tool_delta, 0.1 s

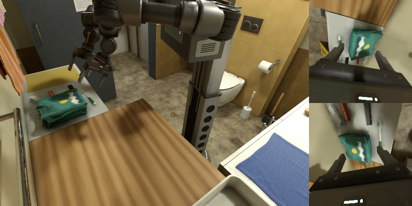R -416 462 875, -39 81 -44, 64 58 50, 95. L -321 461 753, -52 81 -27, -64 -58 -50, 94. Base. Camera 1513, 0 62 79, 100 0 0

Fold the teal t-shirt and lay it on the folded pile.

R501488483492500501515 L500512483509500499516 B500500500
